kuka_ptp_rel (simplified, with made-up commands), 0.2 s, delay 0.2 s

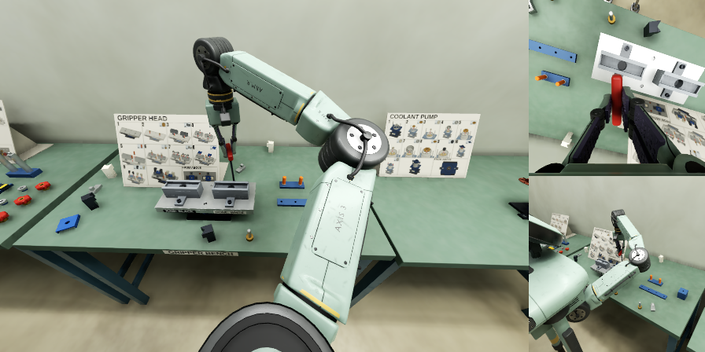R joints 33 111 -71 87 -69 109 -135, 717 127 237, 0 0 -100, -28 96 0, 15. Torso joints 621. Base. Head 1 41. Camera 240 2 539, 76 2 -65, 2 -100 0

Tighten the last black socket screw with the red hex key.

PTP_REL {A1 0.11, A2 -0.25, A3 -0.14, A4 0.35, A5 -0.15, A6 -0.24, A7 0.11}
GRIP(0.2)
